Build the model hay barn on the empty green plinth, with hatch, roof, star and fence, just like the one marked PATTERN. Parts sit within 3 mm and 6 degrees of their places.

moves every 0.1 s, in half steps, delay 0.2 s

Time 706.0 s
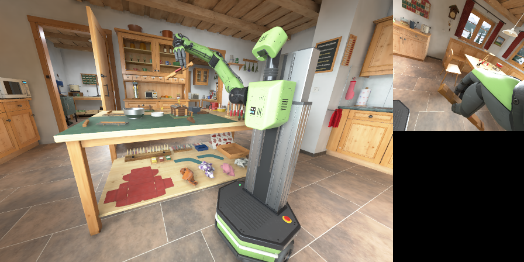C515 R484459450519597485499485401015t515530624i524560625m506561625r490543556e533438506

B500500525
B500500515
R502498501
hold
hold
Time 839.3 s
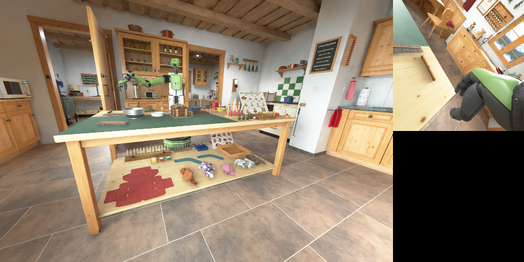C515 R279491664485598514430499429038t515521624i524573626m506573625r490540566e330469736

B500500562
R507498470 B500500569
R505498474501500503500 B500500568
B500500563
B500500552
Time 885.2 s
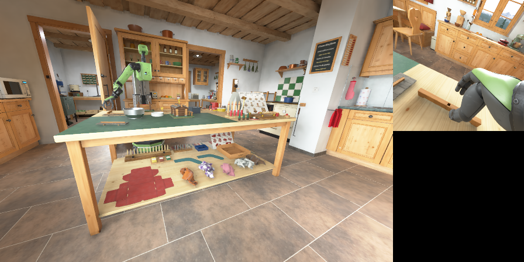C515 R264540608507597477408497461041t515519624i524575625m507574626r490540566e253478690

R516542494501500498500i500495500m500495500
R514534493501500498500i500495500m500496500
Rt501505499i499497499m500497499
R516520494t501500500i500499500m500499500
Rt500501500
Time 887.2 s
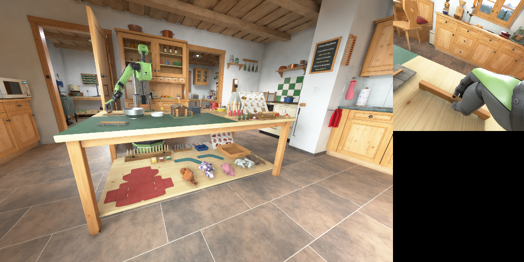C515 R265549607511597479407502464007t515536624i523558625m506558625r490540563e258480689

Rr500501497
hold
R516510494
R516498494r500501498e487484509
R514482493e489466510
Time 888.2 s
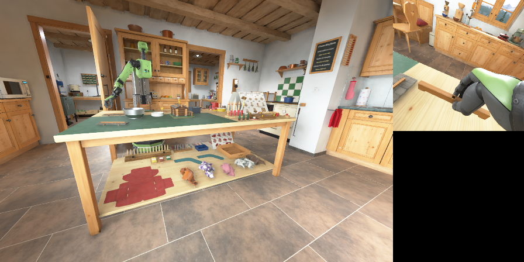C515 R265537608510597478407502464007t515535624i524557625m507557625r490543556e257471690

hold
R516514494
hold
hold
R516516494
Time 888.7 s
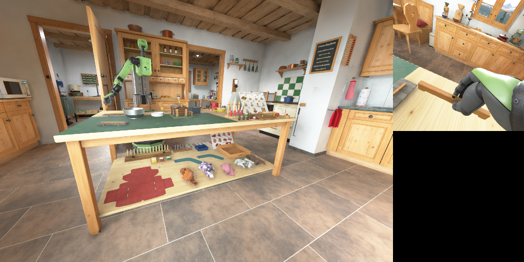C515 R265532608511597479407502464007t515535624i524557625m507557625r490543556e258463689

R516514494
R510512492497498501500
R502506490496498505500
R483488488492494507500
R468466488488492512500
R459446493484486517500
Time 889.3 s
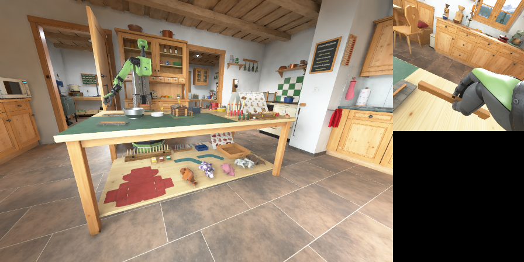C515 R264531607510597478407501463007t515535624i524557625m507557625r490543556e256463690

R461430498482480520500
R478426505484474521500
R498430514487470520500
R519440526490468517500
R535450535495466515500
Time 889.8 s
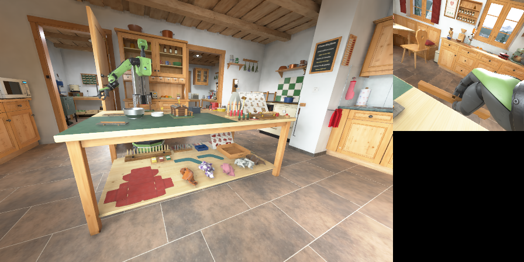C515 R252510607500593464417480448007t515535624i524557625m507557625r490543556e232447692

R545462546500466515500
R553472557503464512500
R558484566507464510500
R561492574511464509500
R560498582514466508500
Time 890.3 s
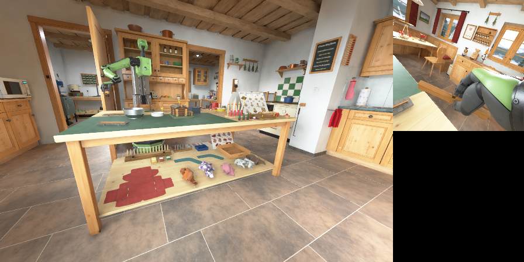C515 R258496618499592461438469428007t515535624i524557625m507557625r490543556e221429689

R558506581515470507500e568364397
R547512552511482505500
R533514515
R522514495
R519512491502502501500t502514495
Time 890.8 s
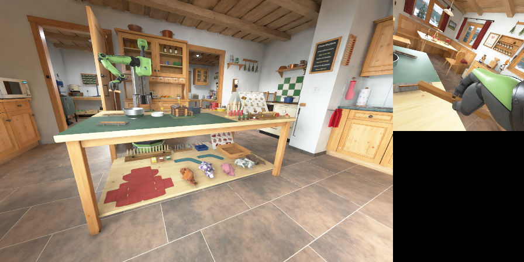C515 R269493638503595470462474411007t515535624i524557625m507557625r490543556e228402672

hold
hold
B500500500
B500500510
B500500528
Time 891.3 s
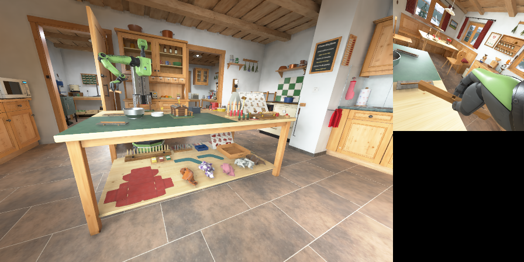C515 R269493639503596471462474411007t515535624i524557625m507557625r490543556e228403673

R527508488502500501500 B500500546
B500500554
B499500551
B498500537
B498500519
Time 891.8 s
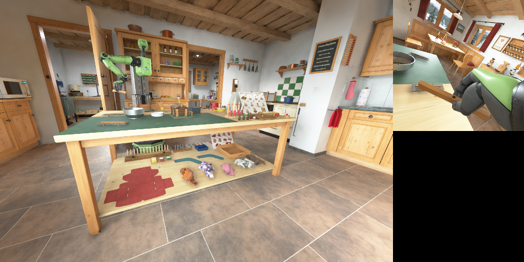C515 R287493635507596472474475407007t515535624i524557625m507557625r490543556e242404664

B496500514
B492500525
B487500543
B484499558
B481499567
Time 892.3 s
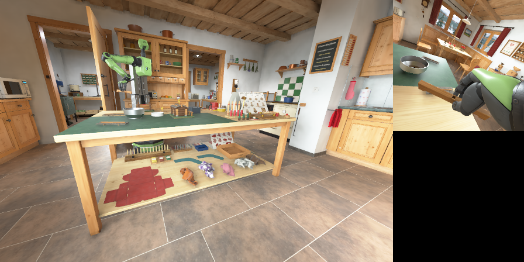C515 R296493636509596473481475405007t515535624i524557625m507557625r490543556e248404662

B480499570
B480499567
B483499561
B488499553
B492499538
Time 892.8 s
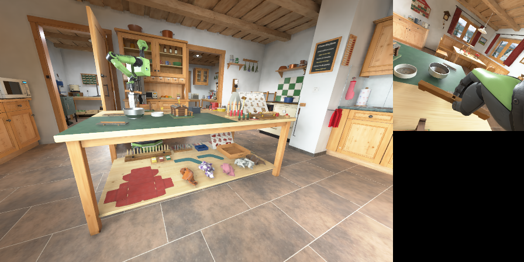C515 R322493644515596476505475403007t515535624i524557625m507557625r490543556e271404657

B496499518
R497508503
hold
hold
hold
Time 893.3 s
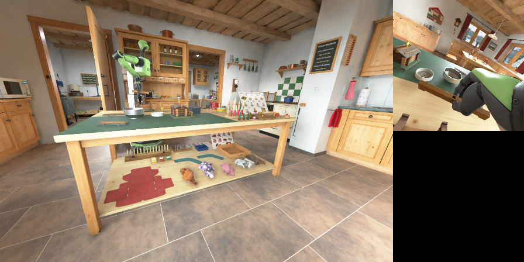C515 R335494648517596477513475404007t515535624i524557625m507557625r490543556e281402655

hold
hold
hold
hold
hold
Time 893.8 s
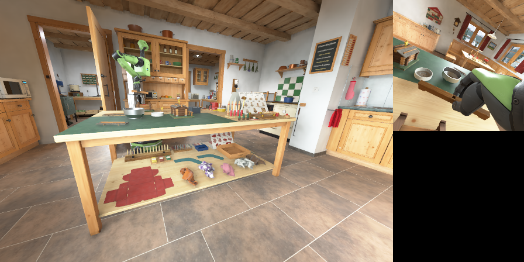C515 R334493648517596477513475404007t515535624i524557625m507557625r490543556e281402655

hold
R502514505504498502500 B500500500
R499520508505498502500
hold
R502510505
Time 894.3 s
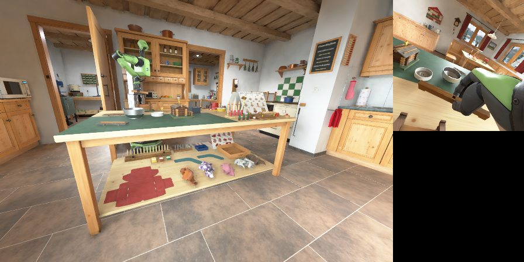C515 R334494648516596479514476404007t515535624i524557625m507557625r490543556e278403656

Re500500500
hold
hold
hold
R502508501
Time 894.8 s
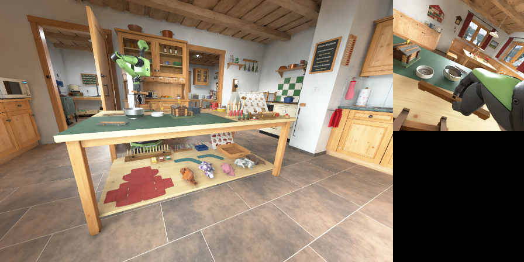C515 R333495649516597480514477404007t515535624i524557625m507557625r490543556e277404656

R501510503503498499500e500496500
R501516507506496501500e500498500
R502526514511492500500e510492498
R502540521517490501500e496504500
R503552528522486501500e451536517
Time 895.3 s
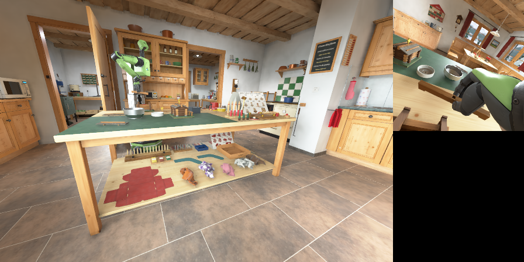C515 R333496650516597483516480403007t515535624i524557625m507557625r490543556e278403656

R505560537525482498500e413568533
R508560541524478495500e416576541
R512552536520480494500e435566541
R515544526514486493500
R514536517507492494500
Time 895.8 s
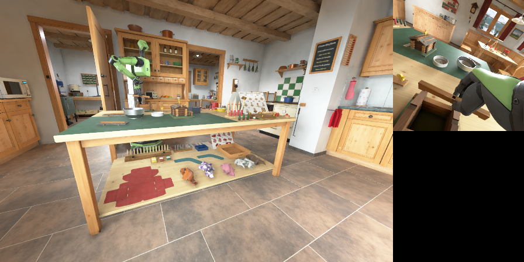C515 R333508659518598505531499405007t515535624i524557625m507557625r490543556e260419665

R511530509504494495500
R508524506
R505520504501498498500
R505518504
R505516502501500498500
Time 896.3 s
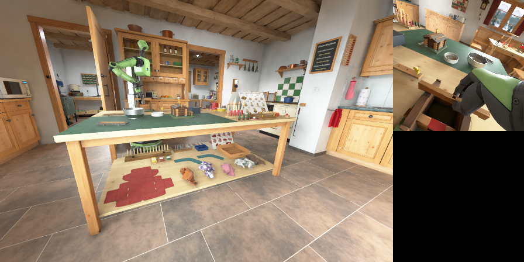C515 R335515663521597511536503407007t515535624i524557625m507557625r490543556e254429672

R505516502
R503512503
hold
hold
R503504499
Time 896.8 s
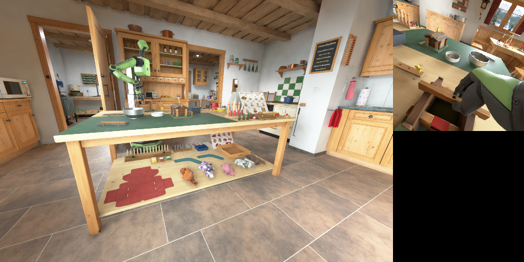C515 R336518664522597512537503407007t515535624i524557625m507557625r490543556e252435676

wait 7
R503504499
hold
hold
R503504499
hold
hold
R503508497500498500500
R504510495498496499500
R504508495
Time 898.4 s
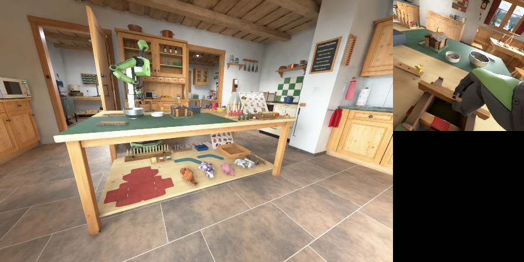C515 R336518664522597512537503407007t515535624i524557625m507557625r490543556e252435677

hold
hold
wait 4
R503506499499500502500
R504510500
R504512500
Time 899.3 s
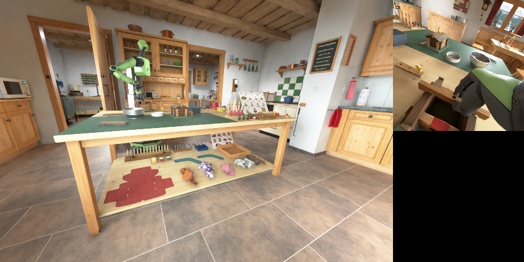C515 R337519663522597511538502408007t515535624i524557625m507557625r490543556e252437678

R504512502
hold
R500506500
R500504500
R499504502
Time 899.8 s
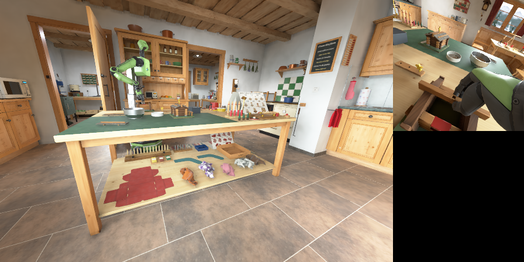C515 R337521663522597511538502408007t516535624i524557625m507557625r490543556e252440680

R501504503
hold
R503506499
hold
hold
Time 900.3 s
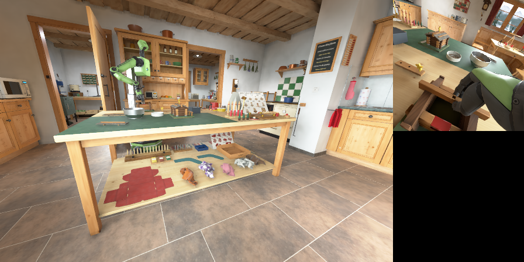C515 R337521663522597511538502408007t516535624i524557625m507557625r490543556e252440680

hold
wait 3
R500508500
R500510500
R500512500
R503512499
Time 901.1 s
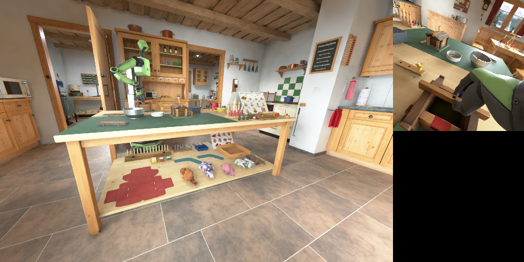C515 R337522663522597511538502408007t516535624i524557625m507557625r490543556e252440680

R503510499
hold
hold
hold
hold
hold
